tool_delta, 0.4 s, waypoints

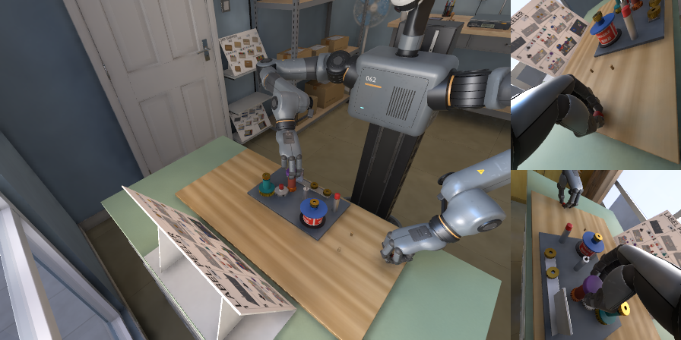R 90 552 658, -1 100 0, 6 0 -100, 32, tips 17 23 123, 26 71 125, 6 72 124, -14 42 56. L 336 633 376, 0 100 0, 100 0 -3, 6, tips 17 -36 123, 25 -59 124, 6 -58 124, -13 -40 60. Base. Camera 662, -4 64 77, 100 6 0

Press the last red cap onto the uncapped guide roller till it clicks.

R500500498499500501502t500499500i500501500m500501500r500500501 L515486476500500501494t502483494i499510497m500510496r500499497
